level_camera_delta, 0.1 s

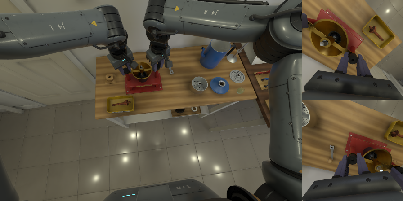R 31 518 352, 0 100 0, -82 0 -58, 28. L -128 519 332, 0 100 0, -82 0 -57, 28. Base. Camera 1490, 0 95 31, 100 0 0

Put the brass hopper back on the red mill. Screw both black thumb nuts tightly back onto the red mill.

R500503500500500500510 L500503500500499500515 B500500500
